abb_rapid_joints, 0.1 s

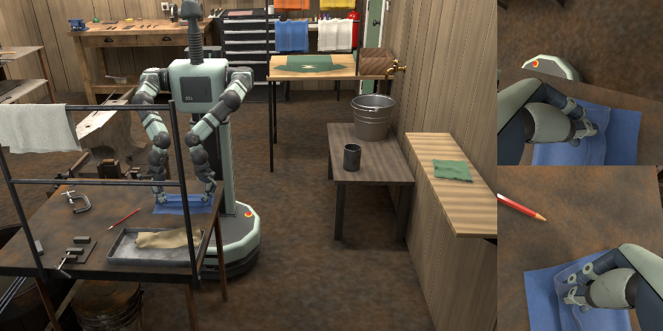R joints 93 -4 45 50 63 -33 112, 561 -95 754, 38 28 -88, -72 -51 -47, 0, tips 12 35 106, 21 41 105, 2 40 106, -11 38 102. L joints 93 1 51 58 65 -27 120, 542 98 753, 41 -23 -88, 77 -43 47, 0, tips 14 -36 105, 19 -44 106, 4 -40 106, -11 -38 102. Torso joints 694. Base. Camera 2023 473 1724, -87 -11 -47, -10 99 -4
T_ROB_R: MoveAbsJ [92.7,-3.6,44.6,50.1,62.7,-33.1,112.1], vmax, fine, tool0;
T_ROB_R: g_MoveTo 0.0;
T_ROB_R: Set_thumb [11.9,34.6,105.8];
T_ROB_R: Set_index [20.8,40.7,105.1];
T_ROB_R: Set_middle [2.3,39.6,106.4];
T_ROB_R: Set_ring [-10.6,37.7,102.4];
T_ROB_L: MoveAbsJ [92.9,0.9,51.0,57.7,65.3,-26.9,120.1], vmax, fine, tool0;
T_ROB_L: g_MoveTo 0.0;
T_ROB_L: Set_thumb [14.0,-36.2,105.5];
T_ROB_L: Set_index [18.6,-44.3,106.2];
T_ROB_L: Set_middle [3.6,-40.2,106.5];
T_ROB_L: Set_ring [-10.6,-38.4,101.8];
Set_torso [694.3];
Set_base [0.0,0.0,0.0];

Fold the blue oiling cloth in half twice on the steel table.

T_ROB_R: MoveAbsJ [91.1,-5.9,42.3,45.8,62.5,-35.5,111.1], vmax, fine, tool0;
T_ROB_R: Set_thumb [13.8,53.1,99.1];
T_ROB_R: Set_index [16.9,30.6,101.2];
T_ROB_R: Set_middle [3.6,34.0,103.5];
T_ROB_R: Set_ring [-10.6,37.6,102.4];
T_ROB_L: MoveAbsJ [91.8,-0.4,49.8,54.7,64.9,-28.1,119.0], vmax, fine, tool0;
T_ROB_L: Set_thumb [13.6,-52.3,99.3];
T_ROB_L: Set_index [17.0,-34.0,102.3];
T_ROB_L: Set_middle [4.0,-34.2,103.3];
T_ROB_L: Set_ring [-10.6,-38.3,101.8];
